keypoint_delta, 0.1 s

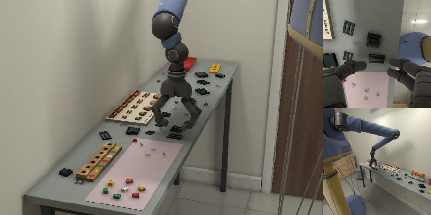R 55 680 1635, 0 100 0, 94 0 -34, 51, tips 0 -38 161, 15 36 162, -15 36 162. Base. Camera 722, 0 35 94, 100 -1 0

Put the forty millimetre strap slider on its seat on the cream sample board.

R500518501496501501504501498t500500500i500500500m500500500 B500500500
